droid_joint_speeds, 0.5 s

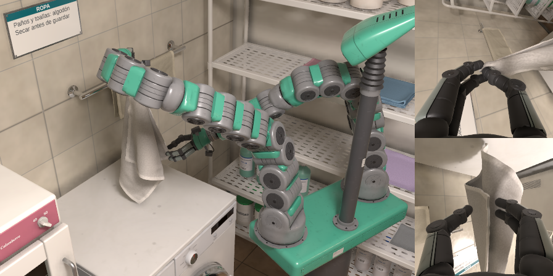R joints -54 6 -12 29 -22 -7 -47, 411 437 1077, 45 79 -42, -87 49 0, 40, tips 0 -29 145, 12 28 147, -12 28 147. L joints 27 6 23 5 30 39 -67, 453 551 1431, 78 -52 -34, -28 19 -94, 0, tips 0 5 144, 12 -8 148, -12 3 144. Camera -899 1138 2051, 71 -46 -53, -55 -84 0

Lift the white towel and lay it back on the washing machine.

[0.06, 0.04, -0.06, -0.05, 0.12, 0.03, 0.03, 0.82, 0.000, 0.015, 0.000, 0.000, -0.015, 0.000, 0.000, -0.015, 0.000, 0.00, 0.00, 0.00, 0.00, 0.00, 0.00, 0.00, 1.00, 0.000, 0.000, 0.000, 0.000, 0.000, 0.000, 0.000, 0.000, 0.000]
